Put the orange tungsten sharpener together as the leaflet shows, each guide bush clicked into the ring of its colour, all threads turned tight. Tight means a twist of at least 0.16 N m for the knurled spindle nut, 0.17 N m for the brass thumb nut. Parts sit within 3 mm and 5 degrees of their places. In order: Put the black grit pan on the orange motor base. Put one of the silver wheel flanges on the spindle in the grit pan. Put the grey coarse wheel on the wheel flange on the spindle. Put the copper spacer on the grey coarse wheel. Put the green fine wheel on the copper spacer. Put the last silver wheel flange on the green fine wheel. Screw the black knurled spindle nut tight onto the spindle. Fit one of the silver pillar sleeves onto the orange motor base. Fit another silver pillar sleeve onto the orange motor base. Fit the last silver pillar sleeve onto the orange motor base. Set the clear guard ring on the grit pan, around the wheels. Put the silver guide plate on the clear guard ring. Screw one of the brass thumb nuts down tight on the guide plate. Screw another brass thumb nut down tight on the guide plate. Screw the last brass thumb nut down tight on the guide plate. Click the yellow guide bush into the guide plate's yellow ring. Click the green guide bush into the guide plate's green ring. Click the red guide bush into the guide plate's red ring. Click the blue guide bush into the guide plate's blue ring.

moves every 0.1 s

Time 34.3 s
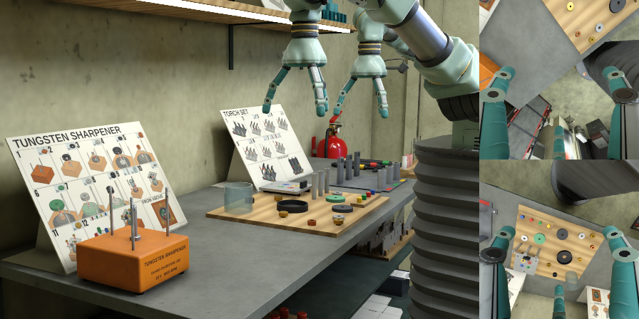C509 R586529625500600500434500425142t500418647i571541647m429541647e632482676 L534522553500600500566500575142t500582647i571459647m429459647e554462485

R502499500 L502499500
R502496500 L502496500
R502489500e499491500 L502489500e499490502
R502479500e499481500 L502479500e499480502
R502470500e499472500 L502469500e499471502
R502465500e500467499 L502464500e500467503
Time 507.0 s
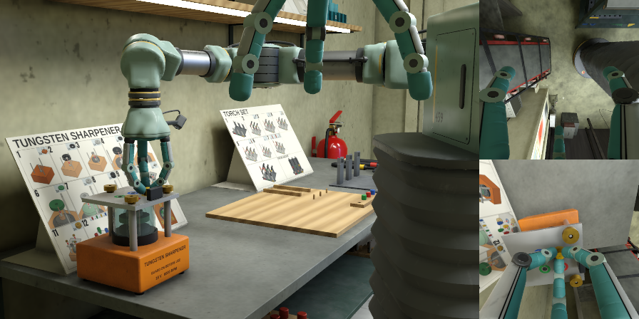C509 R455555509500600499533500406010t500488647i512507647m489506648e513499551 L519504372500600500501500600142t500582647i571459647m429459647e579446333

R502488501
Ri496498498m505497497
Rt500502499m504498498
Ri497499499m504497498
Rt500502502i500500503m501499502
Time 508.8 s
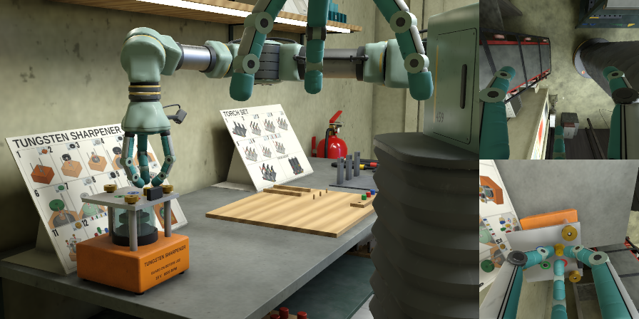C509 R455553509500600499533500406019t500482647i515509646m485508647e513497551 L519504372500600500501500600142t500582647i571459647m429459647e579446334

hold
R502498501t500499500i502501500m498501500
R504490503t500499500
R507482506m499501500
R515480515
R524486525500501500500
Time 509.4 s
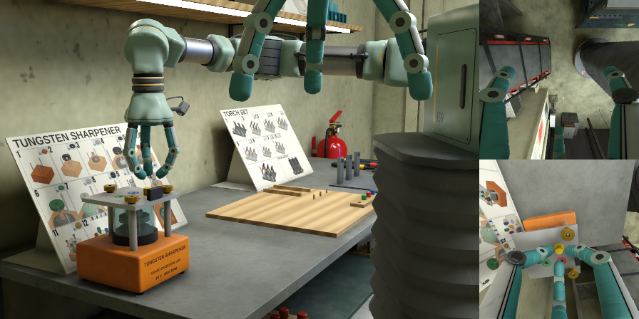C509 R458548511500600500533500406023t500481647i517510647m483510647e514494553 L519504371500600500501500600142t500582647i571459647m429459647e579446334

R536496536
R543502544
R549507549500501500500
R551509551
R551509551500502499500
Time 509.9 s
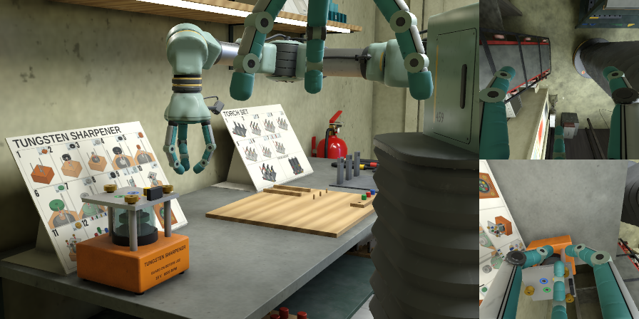C509 R475550529499600500532500405023t500481647i517510647m483510647e527496574 L519504372500600500501500600142t500582647i571459647m429459647e579446334

R551509551
R551509551
R551509551500501499500
R551509550
R551509550500501500500
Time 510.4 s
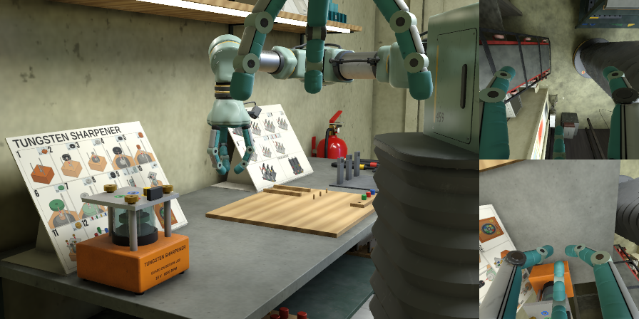C509 R495554550500600500530500405023t500481647i517510647m483510647e549499592 L519504372500600500501500600142t500582647i571459647m429459647e578446334

R551509550500501500500
R551509550500501500500
R551509550500502499500
R550508550
R551509550
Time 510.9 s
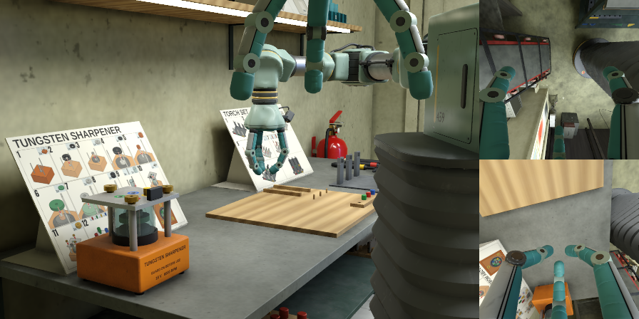C509 R516558570500600499528499404023t500481647i517510647m483510647e575499604 L519504372500600500501500600142t500582647i571459647m429459647e578446334

R551509550500501500500
R551509550
R551508550501502500500
R550508550
R550508550
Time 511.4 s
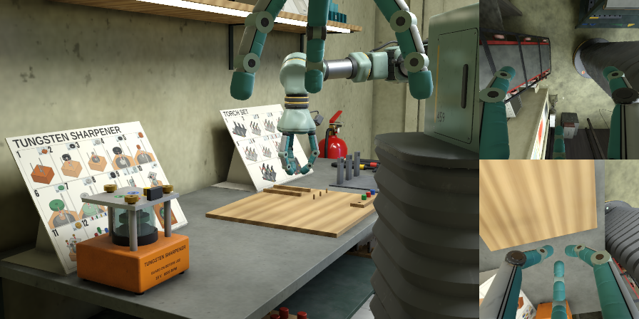C509 R536562591500600500527500404023t500481647i517510647m483510647e602497606 L519504372500600500501500600142t500582647i571459647m429459647e578445334

R550509550500501500500e554495493
R551509550500501500500e550498491
R551509549500502500500
R551508549
R551508549
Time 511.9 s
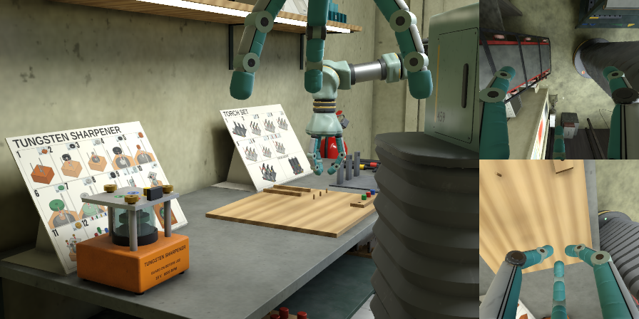C509 R556566611500600499525499403023t500481647i517510647m483510647e624496602 L519504372500600500501500600142t500582647i571459647m429459647e578445334

R551509550501501500500
R551509550501501500500
R551509550e522499491
R551508550500501500500e518501492
R550508549500502500500e514505494
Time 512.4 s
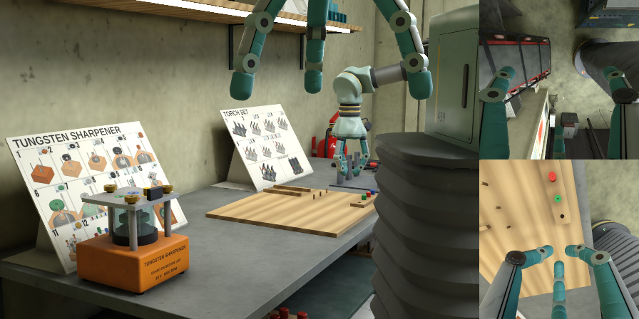C509 R576570632500600499524499403023t500481647i517510647m483510647e635494598 L519504372500600500501500600142t500582647i571459647m429459647e578445334

R547510545
R541512539
R530517528
R519521518
R509517508
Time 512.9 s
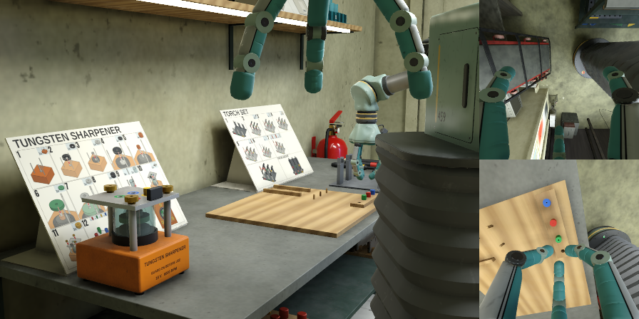C509 R590577645500600499523499403023t500481647i517510647m483510647e637497597 L519504372500600500501500600142t500582647i571459647m429459647e578445334

hold
hold
hold
hold
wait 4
R500498497
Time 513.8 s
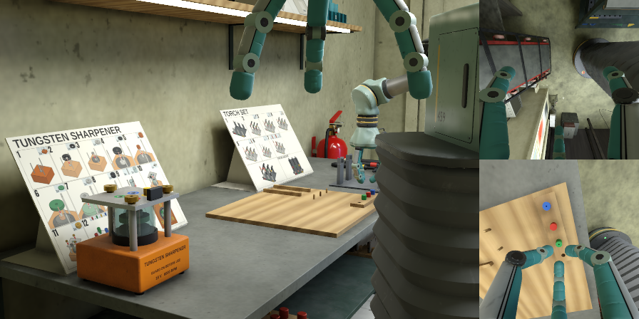C509 R590579646500600499523500403023t500481647i517510647m483510647e636498597 L519504372500600500501500600142t500582647i571459647m429459647e578445334

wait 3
R501499499
hold
hold
R501508499
R501517500
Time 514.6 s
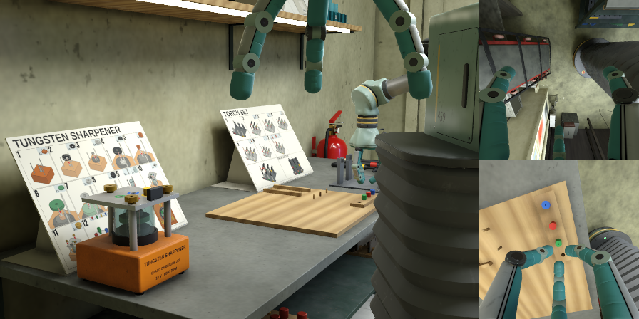C509 R590580645500600499522500403023t500481647i517510647m483510647e636498597 L519504372500600500501500600142t500582647i571459647m429459647e578445334

R501527500
R501530500e493518503
R501526500
R501519500
R501510499
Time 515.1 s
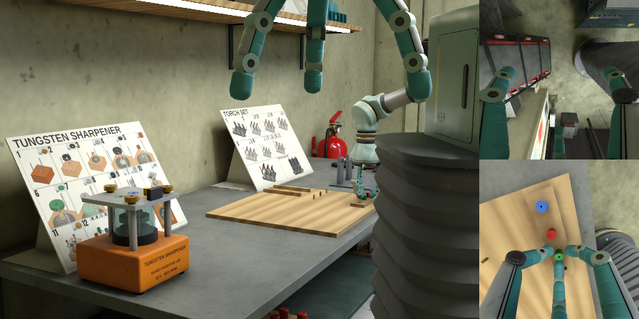C509 R590591646500600499523499403023t500481647i517510647m483510647e634503598 L519504372500600500501500600142t500582647i571459647m429459647e578445334

hold
hold
hold
hold
Rt500504500i497498500m504498500
Rt500505500i496498500m505497500
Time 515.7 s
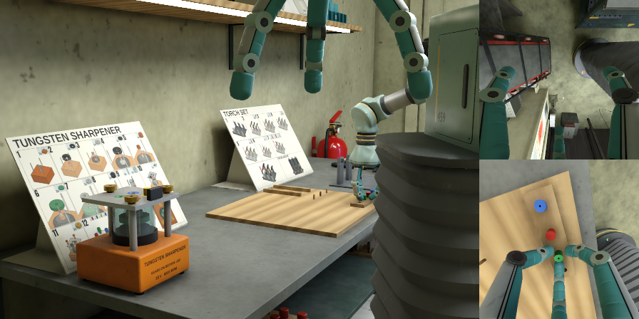C509 R590592646500600500523500403020t500483647i516509647m485509647e634504598 L519504372500600500501500600142t500582647i571459647m429459647e578445334

Rt500505500i496498500
Rt500505500i496497500m505497500
Rt500505500i496497500m505497500
Rt500500499i496497500m501500500
Rt500502499i498499499m503498498
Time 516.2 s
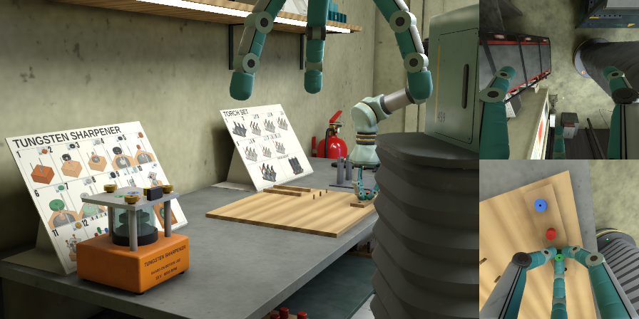C509 R590591645500600499523500403011t500486647i512506647m488507648e634504598 L519504372500600500501500600142t500582647i571459647m429459647e578445334

Rt500506497i494497496m507496496
R501498500t500509496i492496495m510494494
R501494500
R501488500t500507497
R501485499m509494495
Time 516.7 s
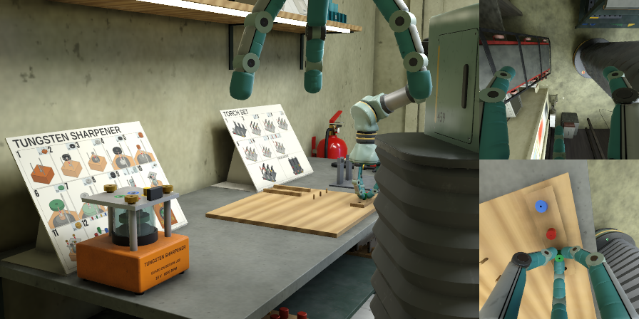C509 R590590646500600499523500403009t500488646i511506646m489507647e634503598 L519504372500600500501500600142t500582647i571459647m429459647e578445334

R501484499
R501488499
R501493499
Rt500506497i493497497m508495496
Rt500505498i495498498m506495497
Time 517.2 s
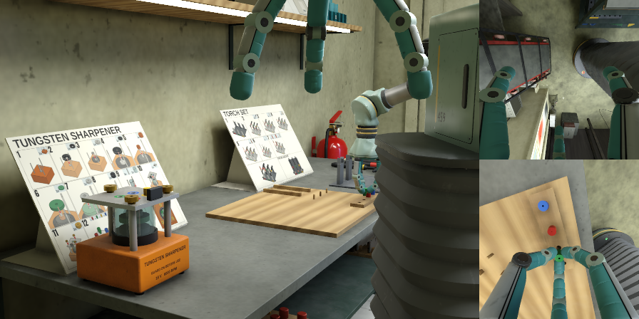C509 R590587646500600500523500403009t500488647i511506646m489507647e635501598 L519504372500600500501500600142t500582647i571459647m429459647e578445334

hold
hold
R495492494501500500500i494497497m507495496
R488486487
R475482474502500500500
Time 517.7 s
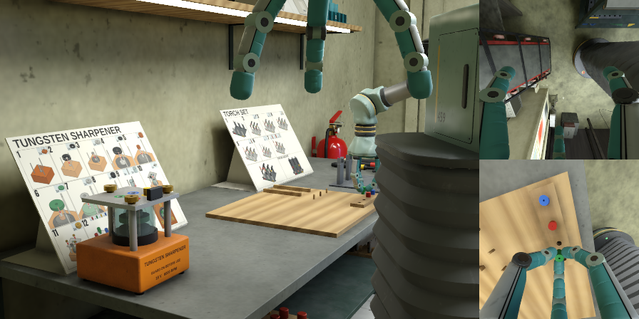C509 R588584644500600500523500403010t500488647i511506647m488507647e635500598 L519504372500600500501500600142t500582647i571459647m429459647e578445334

R464483462502501500500e500494500
R454484453503501501500e496497502
R449485449503501501500e490499505
R448484448503500501500e484499507
R448485447503500501500
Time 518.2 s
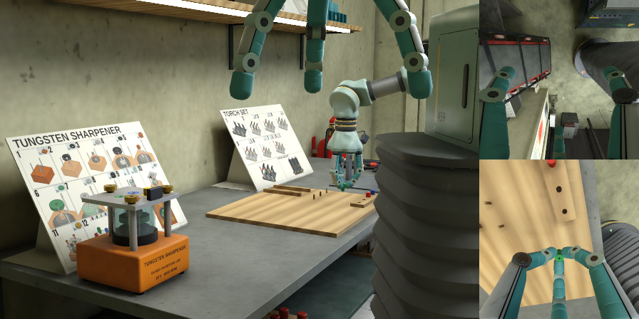C509 R569578625499600505522505402010t500488647i511506646m489507647e633499599 L519504372500600500501500600142t500582647i571459647m429459647e578445334

R448485447503500501500
R448485447
R448484447503500501500
R448484447503501501500
R448485447503501501500
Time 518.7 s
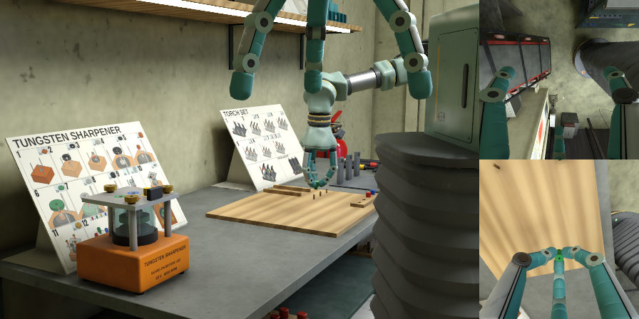C509 R547573604498600509521510403009t500488647i511506646m489506647e619498604 L519504372500600500501500600142t500582647i571459647m429459647e578445334

R448485448503501501500
R448485448503500501500
R449485448503500501500
R449484447502500502500
R449484447502500502500
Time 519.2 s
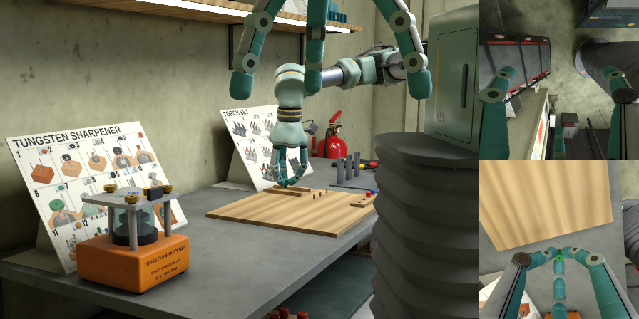C509 R526567584497599513520514403009t500488647i511506646m489506647e593499606 L519504372500600500501500600142t500582647i571459647m429459647e578445334

R448484447503500501500e423499489 Le500500500
R448484448503500501500
R448485448503500501500
R448484448503501501500
R449485447503501501500
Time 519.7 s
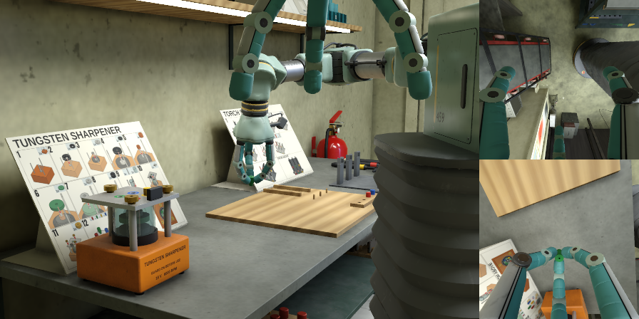C509 R506562565496598517520518404009t500488647i511506646m489506647e563499600 L519504372500600500501500600142t500582647i571459647m429459647e578445334

R448484448503501501500
R448485448503500502500
R448485448503500502500
R449485448503500502500
R449484448503500501500
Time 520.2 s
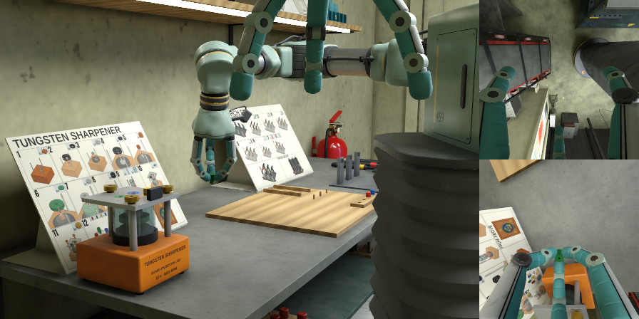C509 R482556542494597522519523404009t500488647i511506646m489506647e536496583 L519504372500600500501500600142t500582647i571459647m429459647e578445334

R449484448503500501500
R449484448503500501500
R449485448503500502500
R449485449503500502500m508495496
R449486449503500502500t499507497i493496496
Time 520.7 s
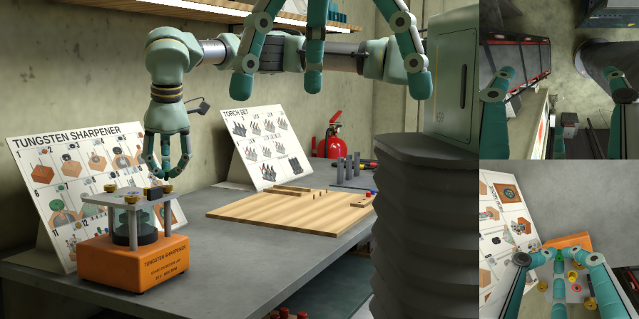C509 R461550521494596526518527405009t500488647i511506646m489507647e517491558 L519504372500600500501500600142t500582647i571459647m429459647e579445334

R450487450503501501500i492496495m509494495
R456491456503501502500i492496496
R464498464503500502500
R476509476
R486517487
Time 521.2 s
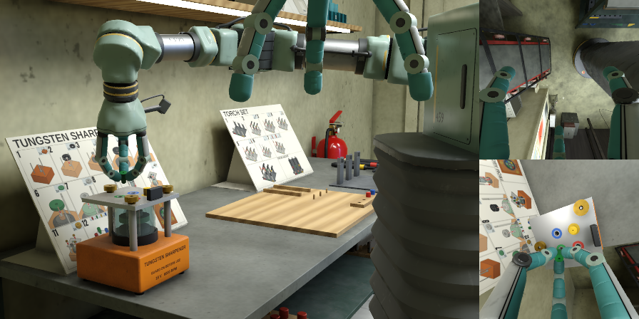C509 R444549504493595530518531406009t500488647i511506646m489506647e507490529 L519504371500600500501500600142t500582647i571459647m429459647e579445334

R495516496t499506497i494497497m508495496
hold
hold
Rt499506497
Rt499505498i495498498
